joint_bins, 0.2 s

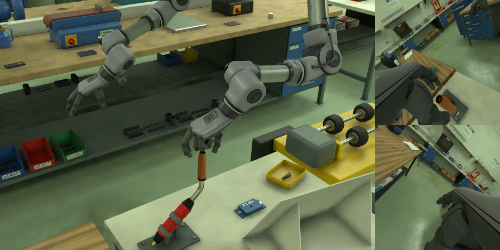R joints 50 -13 22 140 34 -139, 705 -47 1014, 13 -7 -99, 98 -15 14, 96, tips 15 -12 123, 26 105 124, 5 106 125, -16 106 122, -40 102 103. L joints 4 29 94 42 -61 -14, 507 398 1051, 2 -8 -100, -97 26 -4, 58, tips 15 -10 124, 24 -83 125, 5 -83 125, -11 -40 65, -27 -38 59. Torso joints 714. Camera 1009 1249 1685, -41 -77 -49, -88 47 0

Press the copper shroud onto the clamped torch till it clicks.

126 128 132 130 129 125 255 128 128 128 128 128 128 128 128 128 128 128 128 128 128 128 115 134 162 118 115 150 159 128 128 128 128 128 128 128 128 128 128 128 129 128 128 128 128
